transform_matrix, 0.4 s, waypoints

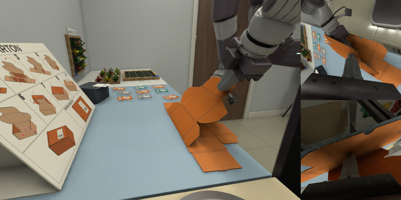R 394 -44 20, 69 30 -66, -12 95 30, 0. L 367 54 144, 2 -60 -80, 1 80 -60, 0. Base. Camera 640 441 258, -16 -93 -34, -99 17 -2
right matrix: -0.710 -0.123 0.694 0.394 0.126 0.947 0.296 -0.044 -0.693 0.297 -0.657 0.020; gripper: 0.000
left matrix: -1.000 0.009 0.018 0.367 -0.003 0.801 -0.598 0.054 -0.020 -0.598 -0.801 0.144; gripper: 0.000
base: 0.000 0.000 0.000

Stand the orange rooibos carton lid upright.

right matrix: -0.723 -0.116 0.681 0.394 0.120 0.950 0.289 -0.044 -0.680 0.291 -0.673 0.013
left matrix: -1.000 0.008 0.007 0.373 0.003 0.804 -0.594 0.055 -0.011 -0.594 -0.804 0.147
